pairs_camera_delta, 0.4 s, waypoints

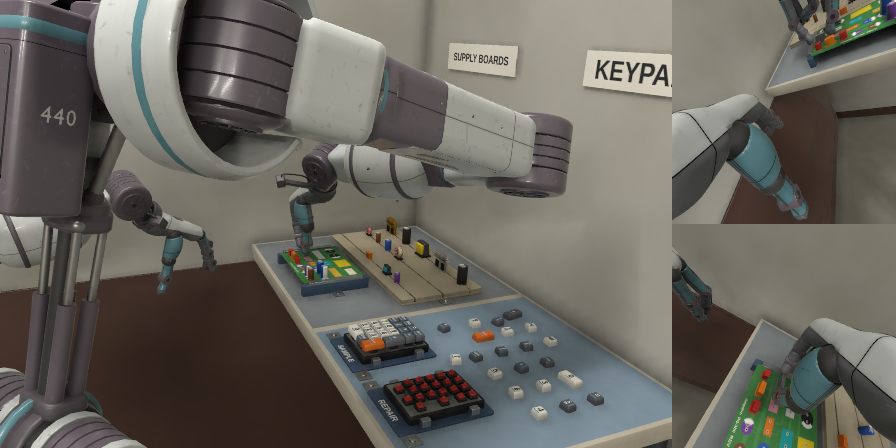R -77 46 1355, -3 95 32, -28 -32 90, 13, tips 22 34 153, 23 82 155, 9 53 81. L -341 117 1334, 0 93 37, -57 30 -76, 119, tips 21 14 152, 30 -130 154, 6 -130 154. Base. Camera 528, 2 -95 -32

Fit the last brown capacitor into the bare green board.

R: position x=+47 y=-42 z=+17 rotation rx=-0.4 ry=+16.9 rz=+5.5 grip=+1 thumb thumb_x=+0 thumb_y=+0 thumb_z=+0 index index_x=+0 index_y=+0 index_z=+0 middle middle_x=+0 middle_y=+0 middle_z=+11 | L: position x=+0 y=+0 z=+0 index index_x=+0 index_y=+0 index_z=+0 middle middle_x=+0 middle_y=+0 middle_z=+0
